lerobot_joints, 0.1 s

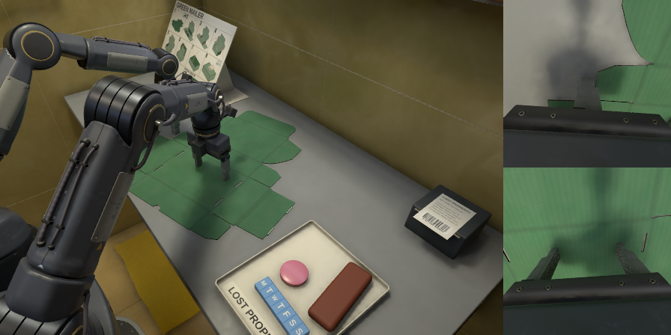R joints -29 58 -8 65 -13 66 23, 558 15 15, 1 0 -100, 13 -99 0, 90. L joints 0 49 -3 64 -19 68 13, 603 248 14, 0 0 -100, 13 -99 0, 0. Torso joints 413. Base. Camera 131 -570 623, 54 54 -65, 70 -71 -1
{"right_j1.pos": -29.4, "right_j2.pos": 57.7, "right_j3.pos": -7.9, "right_j4.pos": 64.9, "right_j5.pos": -12.7, "right_j6.pos": 66.2, "right_j7.pos": 23.0, "right_grip.pos": 82, "left_j1.pos": -0.3, "left_j2.pos": 48.8, "left_j3.pos": -3.0, "left_j4.pos": 63.7, "left_j5.pos": -19.2, "left_j6.pos": 68.0, "left_j7.pos": 13.3, "left_grip.pos": 0, "t1.pos": 413.2, "forward.pos": 0.0, "left.pos": 0.0, "turn_left.pos": 0.0}

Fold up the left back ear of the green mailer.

{"right_j1.pos": -28.8, "right_j2.pos": 58.8, "right_j3.pos": -7.9, "right_j4.pos": 65.7, "right_j5.pos": -12.6, "right_j6.pos": 64.5, "right_j7.pos": 22.9, "right_grip.pos": 82, "left_j1.pos": -1.1, "left_j2.pos": 49.2, "left_j3.pos": -3.0, "left_j4.pos": 63.4, "left_j5.pos": -19.2, "left_j6.pos": 68.2, "left_j7.pos": 14.1, "left_grip.pos": 0, "t1.pos": 412.1, "forward.pos": 0.0, "left.pos": 0.0, "turn_left.pos": 0.0}
